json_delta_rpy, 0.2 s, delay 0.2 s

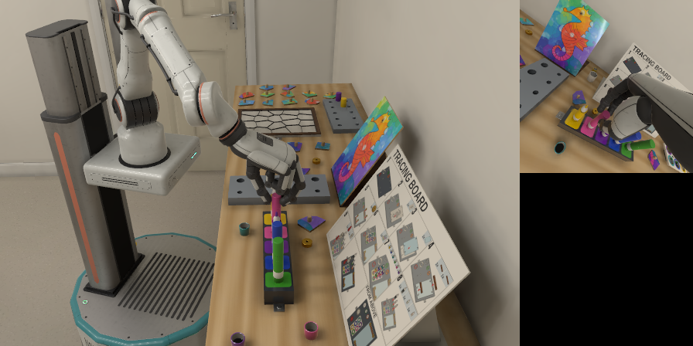R 589 -302 147, 4 3 -100, 96 29 5, 14, tips 20 48 176, 37 82 178, 8 86 177, -14 61 80, -31 59 72. Base. Camera 824 -1187 766, -25 82 -52, 96 28 -2

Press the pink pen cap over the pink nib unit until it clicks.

{"arm": {"position": {"x": 0.2, "y": 0.6, "z": 10.8}, "grip": 0.23, "thumb": {"thumb_x": 0.5, "thumb_y": 1.0, "thumb_z": 1.0}, "index": {"index_x": -2.4, "index_y": -0.9, "index_z": 0.8}, "middle": {"middle_x": 0.1, "middle_y": -2.4, "middle_z": 0.9}, "ring": {"ring_x": 0.1, "ring_y": -0.3, "ring_z": 6.3}, "little": {"little_x": 0.3, "little_y": -0.5, "little_z": 3.7}}}
